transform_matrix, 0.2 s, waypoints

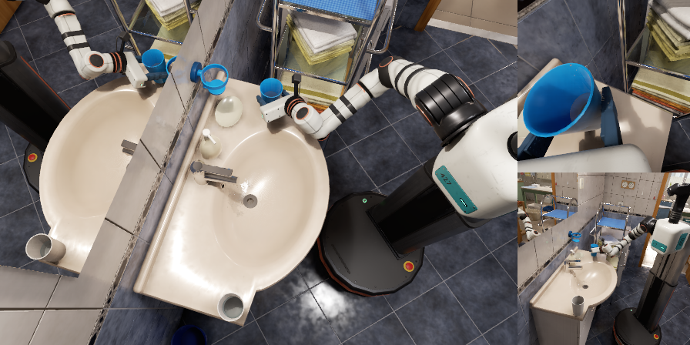R 234 -564 923, -5 -86 -50, -100 5 1, 67. Camera 621 3 1984, -17 -30 -94, -88 48 0
matrix: -0.022 -0.999 -0.048 0.234 -0.503 0.053 -0.863 -0.564 0.864 0.006 -0.503 0.923; gripper: 0.067

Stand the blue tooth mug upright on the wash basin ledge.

matrix: -0.024 -0.999 -0.048 0.234 -0.505 0.053 -0.862 -0.564 0.863 0.004 -0.505 0.915; gripper: 0.057
